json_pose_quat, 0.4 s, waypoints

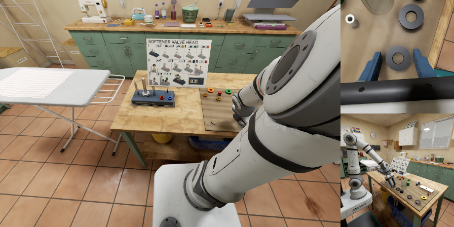R 334 -262 31, 12 -48 -87, -97 -26 1, 53. Base. Camera 0 146 527, 63 -3 -77, -5 -100 0
{"arm": {"position": [0.334, -0.262, 0.031], "rotation": [0.159, 0.767, -0.588, 0.203], "gripper": 0.053}, "base": [0.000, 0.000, 0.000]}

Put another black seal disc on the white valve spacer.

{"arm": {"position": [0.333, -0.262, 0.027], "rotation": [0.159, 0.766, -0.588, 0.204]}}
